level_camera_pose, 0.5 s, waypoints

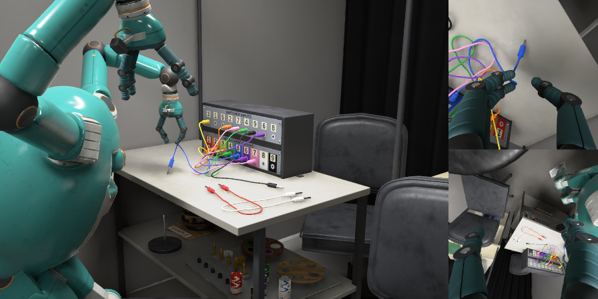R -128 98 923, 21 94 28, -90 7 42, 126, tips 0 -75 146, 12 74 147, -12 74 147. L -196 370 1730, 1 100 5, -98 0 20, 26, tips 0 22 146, 12 -21 147, -12 -20 147. Base. Camera 490, 0 23 97, 100 0 0
R468524481521594528410507542126t500500500i500500500m500500500 L451592682501600505402500520026t500500500i500500500m500500500 B500500500

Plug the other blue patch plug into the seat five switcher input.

L457592680504600504442500581026t500499500i500499501m500500499
